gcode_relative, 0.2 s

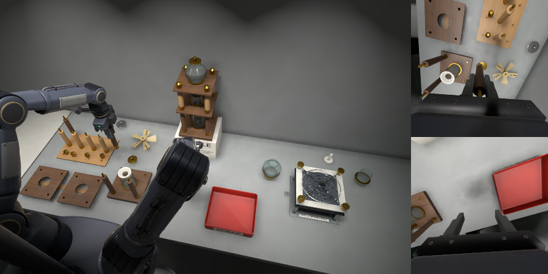R 382 -278 981, 1 0 -100, -23 -97 0, 72. L 524 103 1027, 0 0 -100, 99 15 0, 21. Base. Camera -119 -472 1887, 63 15 -77, 21 -98 -2

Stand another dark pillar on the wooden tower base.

T2 G91 G1 X-17.6 Y-41.5 Z-14.8 A-0.1 B0.0 C17.6 S0.3
